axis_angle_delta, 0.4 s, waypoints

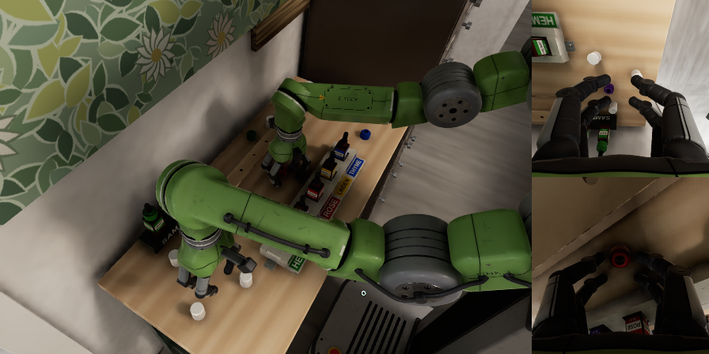R 478 -37 16, 0 0 -100, -49 -87 0, 42, tips 19 -29 147, 18 29 146, -18 28 147, -18 -29 147. L 425 329 139, 0 0 -100, -1 100 0, 28, tips 18 22 147, 18 -22 147, -18 -22 147, -18 22 147. Base. Camera 208 511 763, 32 -53 -78, -84 -54 2

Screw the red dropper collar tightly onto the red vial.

right position: 0.0 0.0 0.0; gripper: 2.9; thumb: 0.0 0.6 0.0; index: 0.0 -0.5 0.0; middle: 0.0 -0.6 0.0; ring: 0.0 0.6 0.0
left position: 0.0 0.0 0.0; gripper: 2.7; thumb: 0.0 0.0 0.0; index: 0.0 0.0 0.0; middle: 0.0 0.0 0.0; ring: 0.0 0.0 0.0
